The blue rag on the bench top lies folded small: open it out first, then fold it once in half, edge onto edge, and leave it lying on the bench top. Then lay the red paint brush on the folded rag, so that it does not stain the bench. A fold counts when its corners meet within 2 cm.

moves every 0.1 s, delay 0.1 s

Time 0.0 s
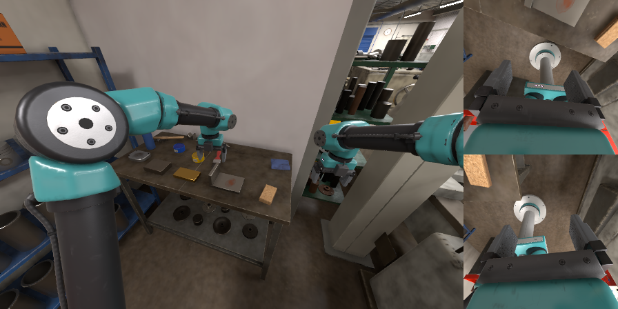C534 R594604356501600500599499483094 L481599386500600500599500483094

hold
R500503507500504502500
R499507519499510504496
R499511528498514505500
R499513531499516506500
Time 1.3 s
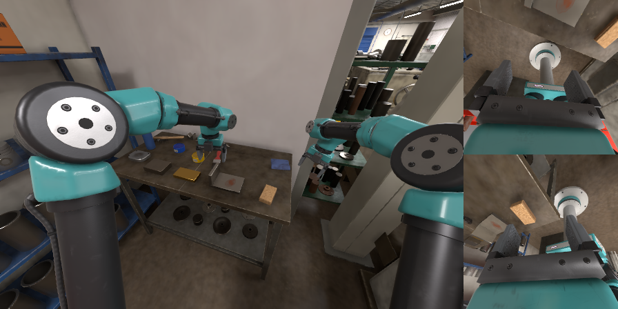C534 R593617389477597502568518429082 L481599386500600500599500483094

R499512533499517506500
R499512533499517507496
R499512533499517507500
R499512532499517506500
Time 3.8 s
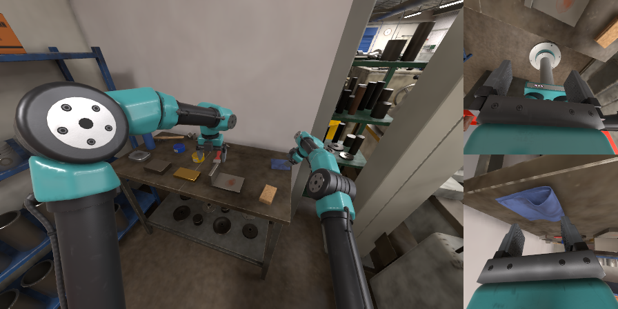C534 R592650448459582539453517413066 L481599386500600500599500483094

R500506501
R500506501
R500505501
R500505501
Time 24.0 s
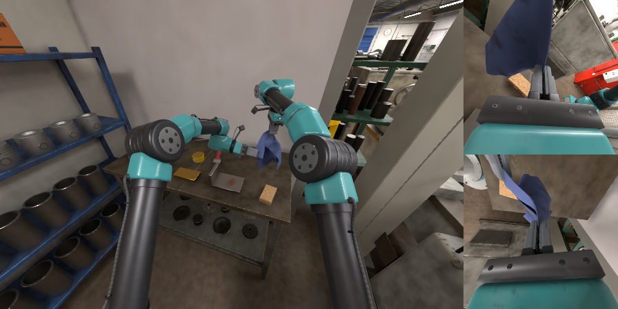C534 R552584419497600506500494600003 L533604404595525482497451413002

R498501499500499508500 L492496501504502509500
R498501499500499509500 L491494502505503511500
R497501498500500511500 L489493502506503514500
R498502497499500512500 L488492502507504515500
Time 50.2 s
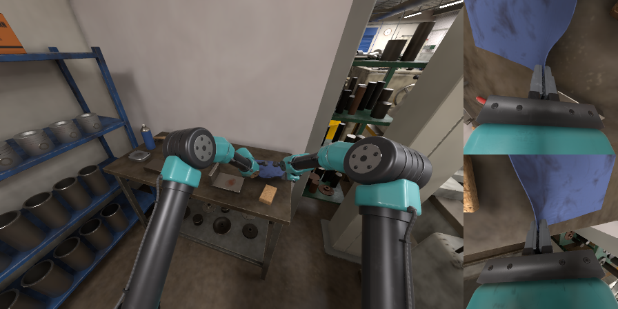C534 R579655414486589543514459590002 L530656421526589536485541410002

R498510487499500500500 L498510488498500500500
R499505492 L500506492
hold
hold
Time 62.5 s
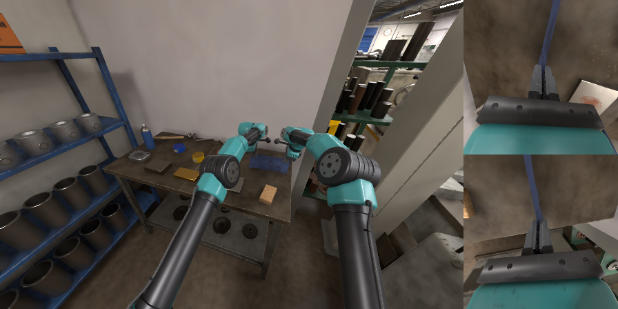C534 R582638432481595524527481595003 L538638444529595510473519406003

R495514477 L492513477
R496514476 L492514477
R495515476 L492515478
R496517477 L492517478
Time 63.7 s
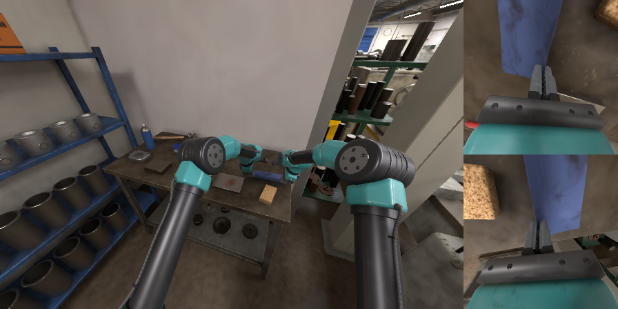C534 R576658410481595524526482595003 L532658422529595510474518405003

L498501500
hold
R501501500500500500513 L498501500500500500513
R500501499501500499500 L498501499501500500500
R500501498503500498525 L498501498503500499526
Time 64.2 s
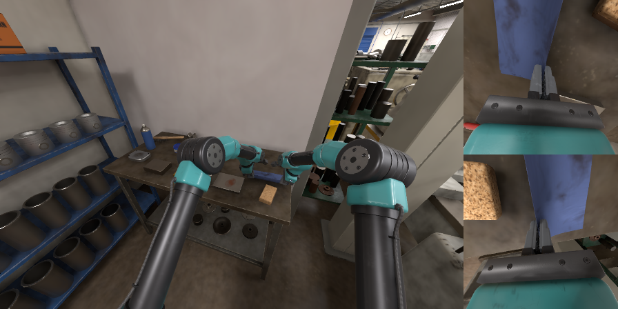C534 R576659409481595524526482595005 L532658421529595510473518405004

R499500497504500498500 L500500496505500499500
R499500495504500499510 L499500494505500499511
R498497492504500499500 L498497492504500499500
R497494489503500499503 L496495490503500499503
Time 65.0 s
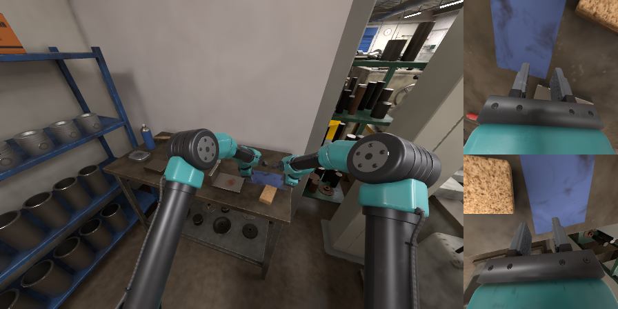C534 R574655403483594531526474593038 L530654416531594517474525407039

R508468491492503501500 L492470507496504505500
R516470488492505500500 L487474515498508507505
R523473485493506499500 L481478522501512508500
R529474483493507498500 L478481527503514509505
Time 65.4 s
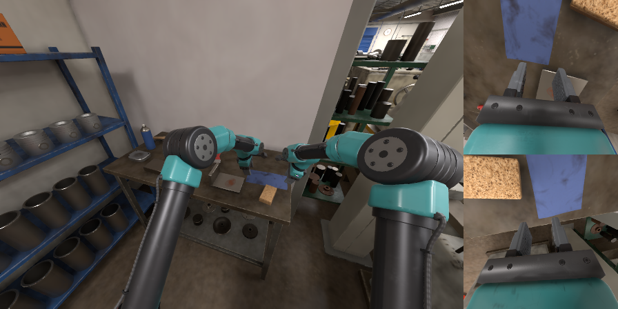C534 R578641399484596521530485594038 L526641419525596510467518407049

R531476482492508497500 L477483529503514510500
R531476482492508497500 L476484529503514510506
R529476483493508498500 L475487528504514509500
R529477483493507498500 L475490527504515509500
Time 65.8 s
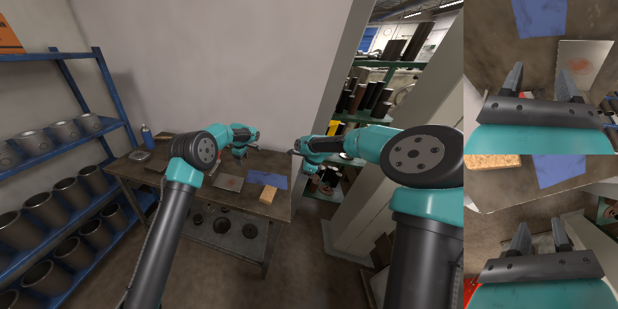C534 R591630391489599512541494591038 L516633431513599510445516418060

R525480485494506498500 L476495526503515507500
R519485489495505498500 L477499524503516505505
R510491494 L476503523503517504500
R503498498 L476506522503517504503
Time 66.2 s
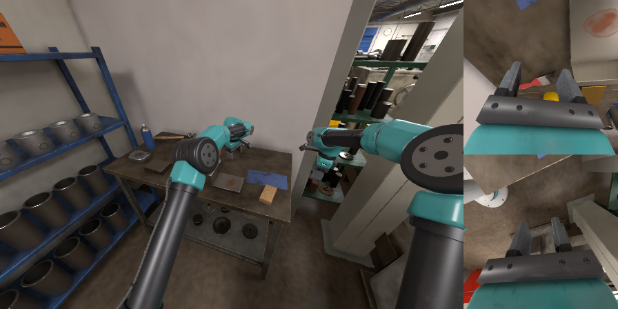C534 R602621385492600504549500587038 L506631442506599513426513434065

L476508521503517504500
L476507521503516504500
R500500500 L476508522504516505500
L475508522504517505505
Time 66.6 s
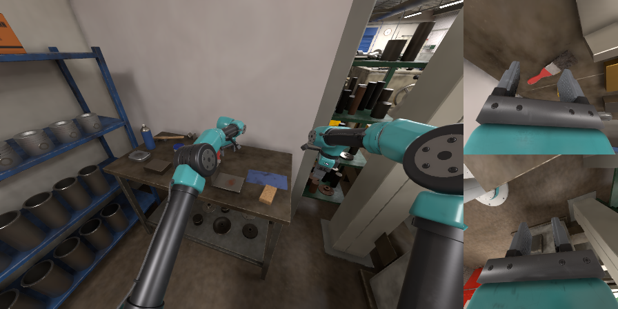C534 R603621384493600504550501587038 L496633452504599515411510456068

L476509520503517504500
L476511520503517504500
L479514518503516504500
L482519514503514503504
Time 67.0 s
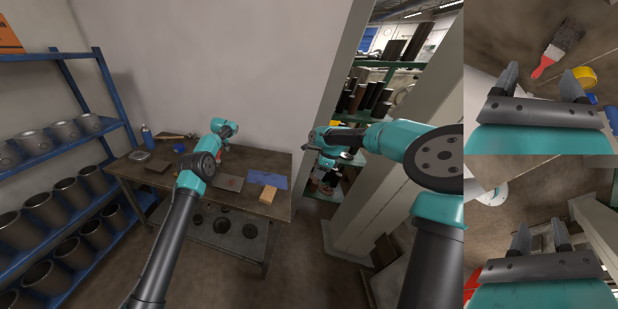C534 R603621384493600504550501587038 L485637461502598520402506481073

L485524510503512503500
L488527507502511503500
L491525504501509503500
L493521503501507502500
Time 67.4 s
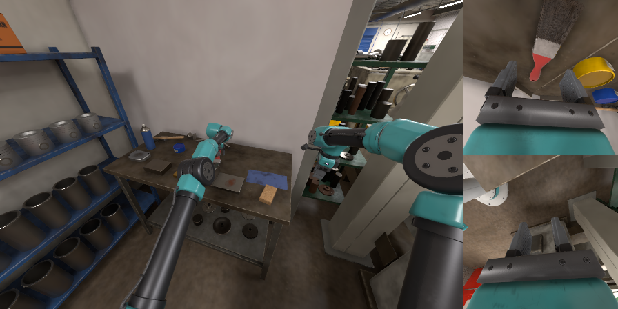C534 R603621384493600504550501587038 L478647466502597523400502500077

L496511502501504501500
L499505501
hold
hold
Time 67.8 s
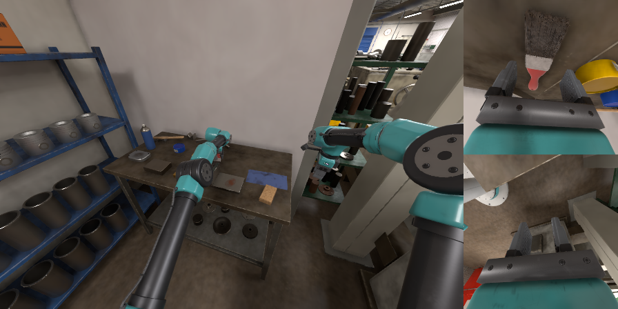C534 R603621384493600504550501587038 L476653467501597524400500507077

hold
L501505500
L502510499500500500496
L502513499
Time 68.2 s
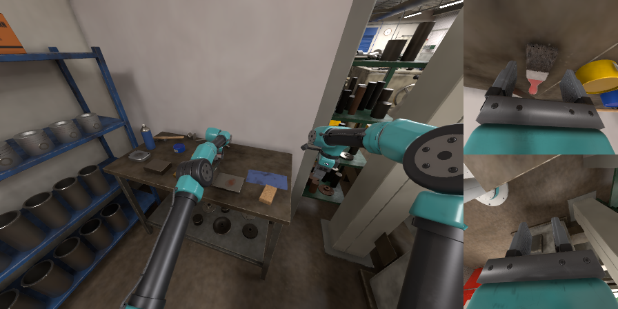C534 R603621384493600504550501587038 L477654467501597524400500507077

L502512500
L502512500500500499500
L502511499
hold
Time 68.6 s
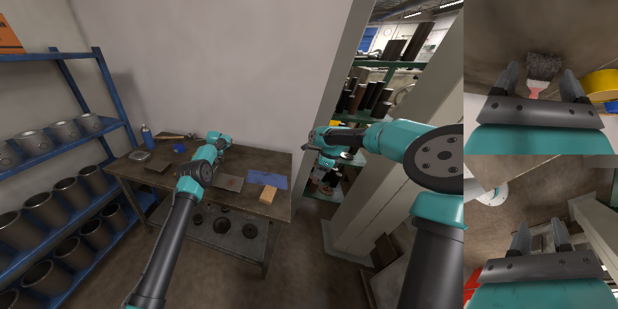C534 R603621384493600504550501587038 L477659467502597524400500507073

hold
L500500500
L500500500500500500460
L500500500500500500460
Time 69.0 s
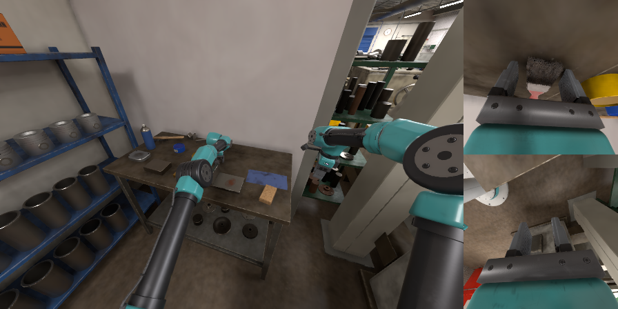C534 R603621384493600504550501587038 L478661467502597524400500507073

L500500500500500500460
hold
hold
hold
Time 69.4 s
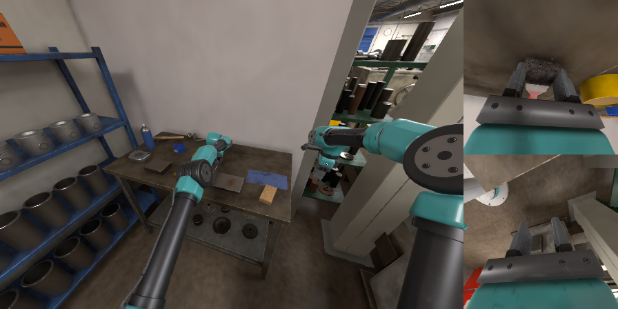C534 R603621384493600504550501587038 L478661467502597524400500507049

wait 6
L500500500500500500511
L500499500500500500521
L500498500
L500497501501501500510
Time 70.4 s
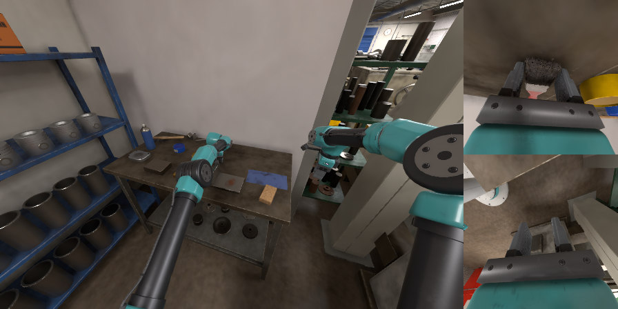C534 R603621384493600504550501587038 L478661467502597524400500507061

L500497508504501500500
L501497514508500500500
L501498517511500500500
L501497518512500499500
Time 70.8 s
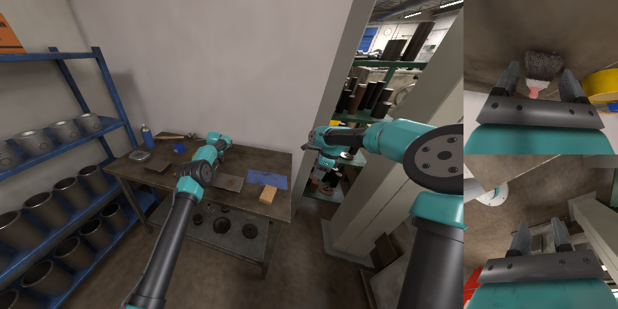C534 R603621384493600504550501587038 L478660470502595530400500508071

L501500517510500499500
L501502516508500500500
L501502514508500500500
L500502512507500500500
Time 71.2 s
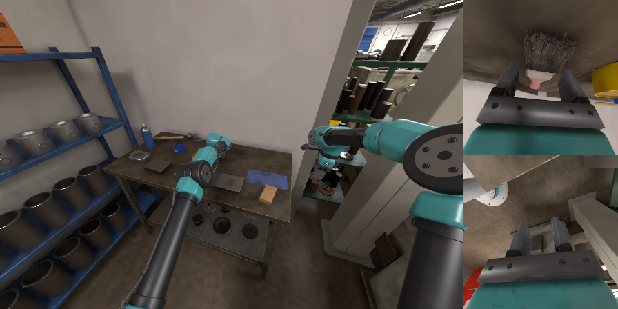C534 R603621384493600504550501587038 L479660477503590544400500508071

L500501507
L500501503501500500500
hold
L500500500500500500460
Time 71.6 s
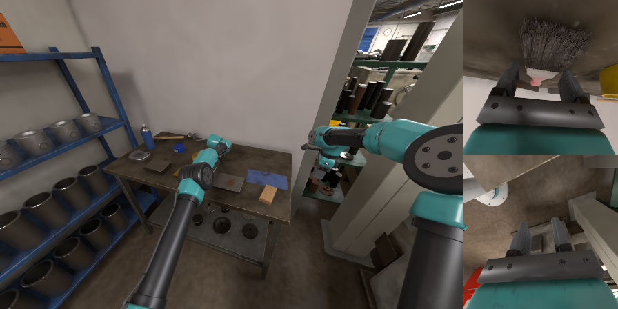C534 R603621384493600504550501587038 L479660481503587549400499508071

L500500500500500500460
L500500500500500500460
hold
hold
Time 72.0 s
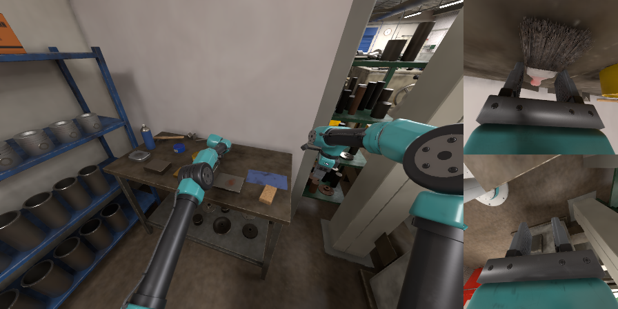C534 R603621384493600504550501587038 L479660481503587550400499508052

hold
hold
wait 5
L502490498500499500500
L504479496
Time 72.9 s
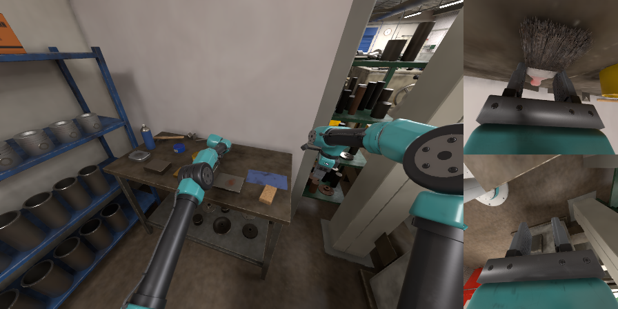C534 R603621384493600504550501587038 L479660480503587549400499508050

L507470494500499500500
L511471492500497500500
L520475486500493500500
L529482481500489500500
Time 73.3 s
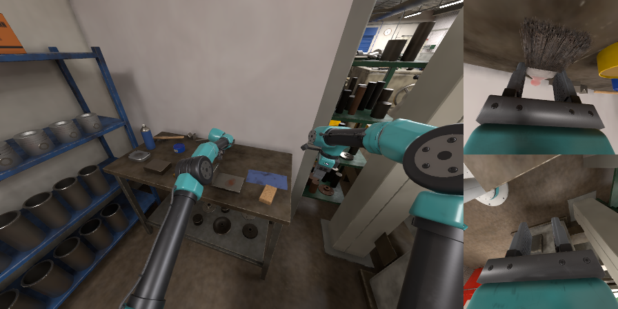C534 R603621384493600504550501587038 L483648477501587550400499503050

L537488477500487500500
L541493474500486500500
L543495472500485500500
L543496472500485499500
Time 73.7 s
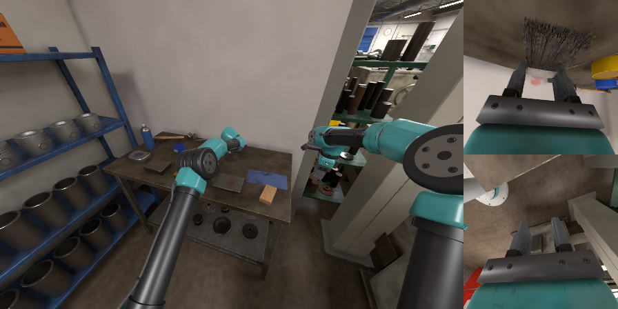C534 R603621384493600503550501587038 L499643467491587549401499484050

L542497472500485499500
L540498472500484500500
L538500473500483500500
L535502474500483500500
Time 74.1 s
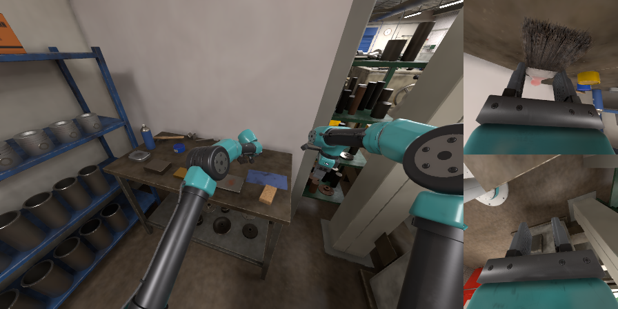C534 R603621384493600503550501587038 L517642454480587546408500461050

L535503473499482500500
L535504473499482500500
L534504473500482500500
L534504472500482500500
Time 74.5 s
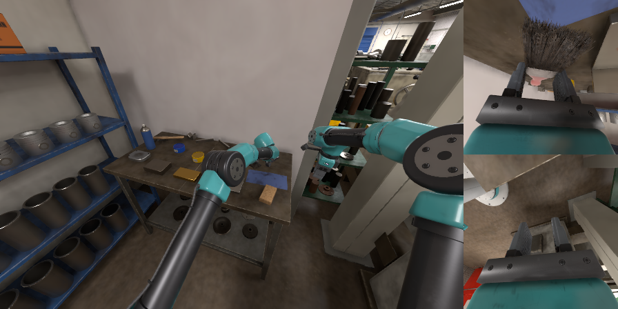C534 R603621384493600504550501587038 L532643442469587539422500438050

L535504472500482500500
L534504473500483500500
L534504472500483500500
L532505473499483500500
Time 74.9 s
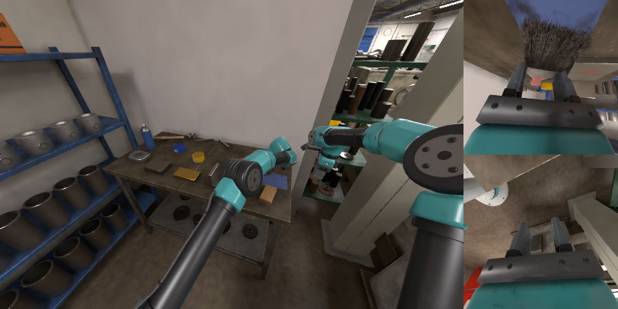C534 R603621384493600504550501587038 L546645429460587529441500419050

L528509479499486500500
L520513486500490500500
L513516492500494500500
L510518496500497500500
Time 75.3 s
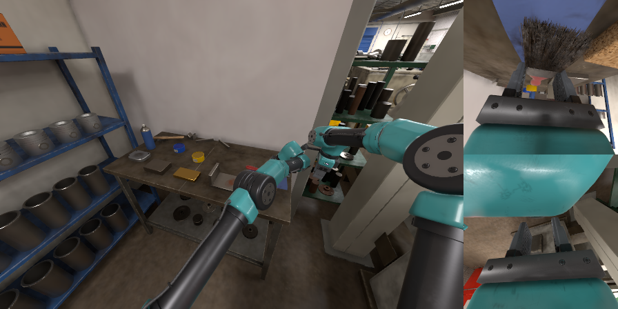C534 R603621384493600504550501587038 L557649421455587521458500409050

L508518499500498500500
L506516499500498500500
L503510499
hold
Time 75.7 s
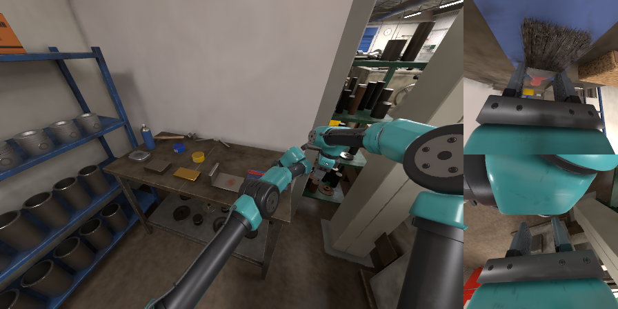C534 R603621384493600504550501587038 L560657420454587519461499408050

hold
L500500500
hold
L502502499
L503503498
L503504498
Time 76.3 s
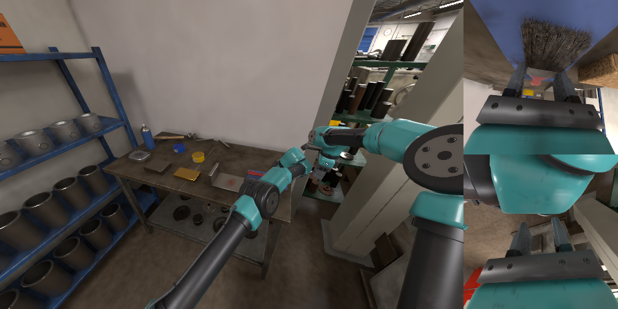C534 R603621384493600504550501587038 L560657420454587519461500408050

L501504499
L500505500
L499504501
L500505500
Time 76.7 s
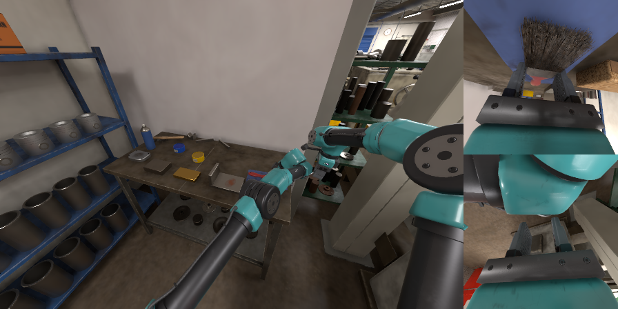C534 R603621384493600504550501587038 L561659419454587519461500408050

L500500500
L500499500
hold
hold
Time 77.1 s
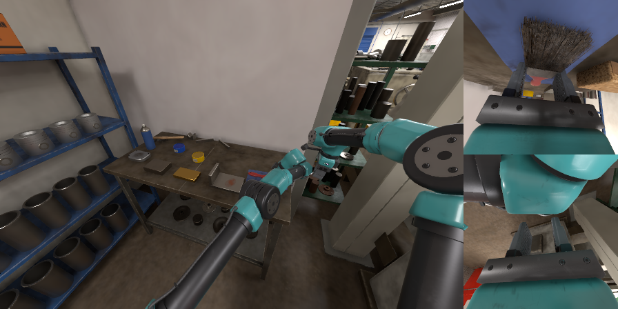C534 R603621384493600504550501587038 L561659420454587519461500408050

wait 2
L500500500500500500510
L500499500500500500518
L500498500
L500496500
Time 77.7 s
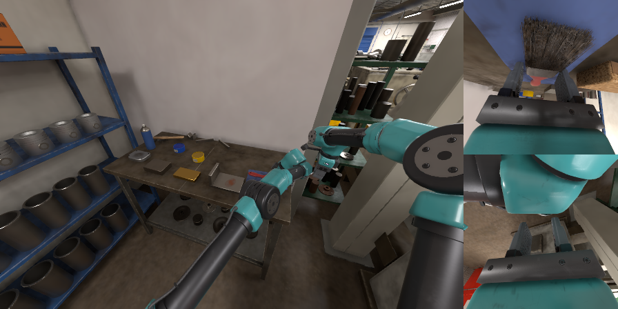C534 R603621384493600504550501587038 L561659420454587519461500408062

L499488500
L498479499
L497473499
L497477499
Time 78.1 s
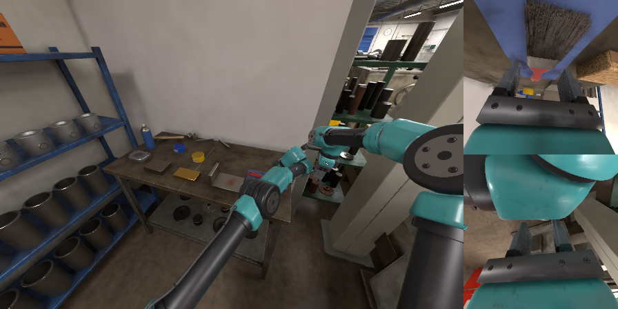C534 R603621384493600504550501587038 L561654419454587519461500408068

L498488500
hold
hold
hold
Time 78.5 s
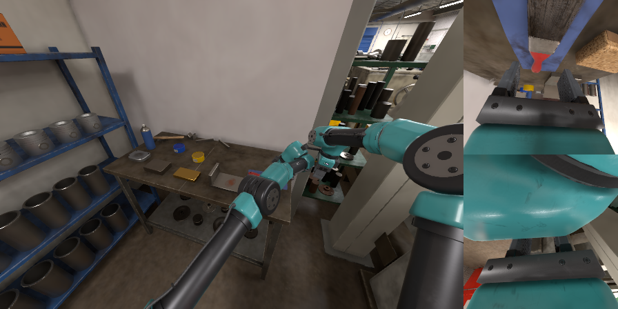C534 R603621384493600504550501587038 L560648419454587519461500408068

L490495501500498498500
L479490501499496495500
L469485501499494493500
L465483500499492492500
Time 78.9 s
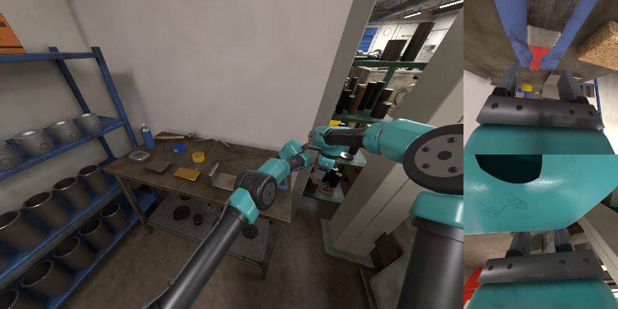C534 R603621384493600504550501587038 L555646420457588517464501407068

L459479497499491491500
L457478494498491490500
L456477490498491490500
L457477489498491490500
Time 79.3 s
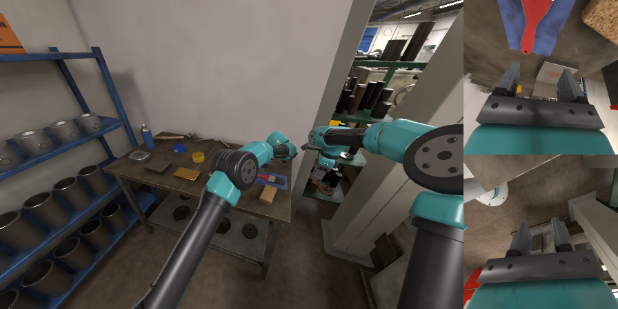C534 R603621384493600504550501587038 L538637419467594511476503403068

L456476489499491490500
L455476489499491490500
L457477489498491490500
L456476489498491490500
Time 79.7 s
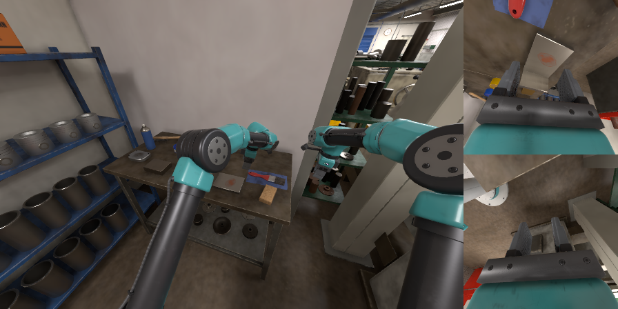C534 R603621384493600504550501587038 L519627414480598505490504401068

L457477490498491491500
L458477490499491491503
L466481491499493493500
L474485493499495494500
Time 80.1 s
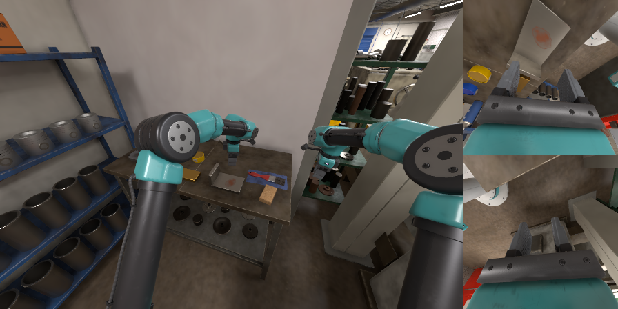C534 R603621384493600504550501587038 L500617410495600501504502400071

L487493497
hold
hold
L500500500
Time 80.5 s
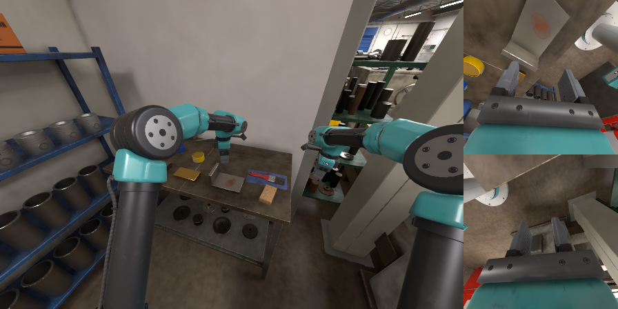C534 R603621384493600504550501587038 L493613408500600500509500400071

hold
hold
hold
hold
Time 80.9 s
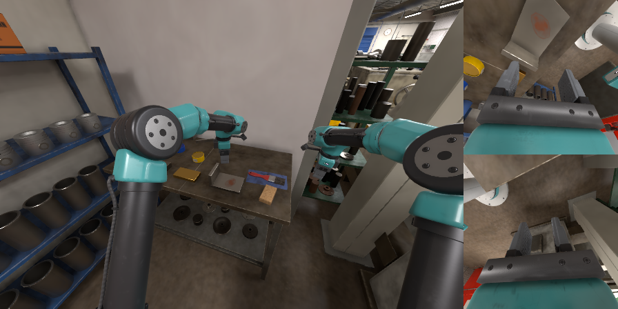C534 R603621384493600504550501587038 L493613408500600500509500400071

hold
hold
hold
hold
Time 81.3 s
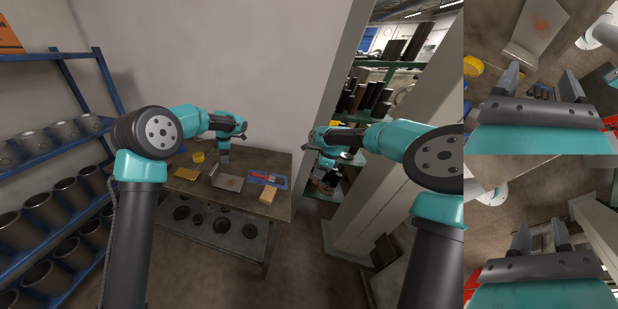C534 R603621384493600504550501587038 L493613408500600500509500400071

done
